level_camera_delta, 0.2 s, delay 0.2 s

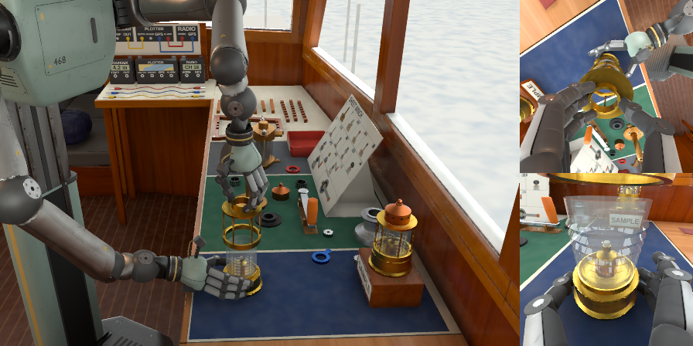R -50 777 986, 94 26 20, 24 -10 -97, 88, tips 0 -54 145, 23 74 147, 0 52 146, -23 49 146. L -40 565 993, 1 100 1, -88 1 48, 41, tips 0 27 144, 23 -24 146, 0 -32 147, -23 -20 144. Base. Camera 810, 0 45 89, 100 0 0

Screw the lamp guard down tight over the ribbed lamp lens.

R500500500500500500485t500521499i500499500m500487500r500483499 L495538501498500497485t500475491i500516495m500527492r500502499 B500500500
